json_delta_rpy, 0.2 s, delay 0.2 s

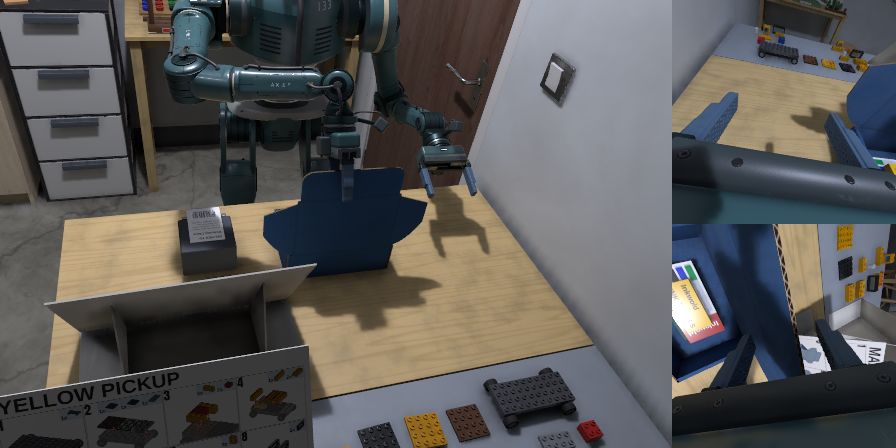R 565 24 259, 49 2 -87, 87 5 49, 70. L 465 336 165, 95 -1 -31, -1 -100 -1, 100. Base. Camera 1382 -255 926, -71 24 -66, 22 97 12

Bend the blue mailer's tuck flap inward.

{"right": {"position": {"x": -10.3, "y": 0.0, "z": -2.9}, "rotation": {"roll": 0.4, "pitch": -7.6, "yaw": -0.5}, "grip": 0.27}}
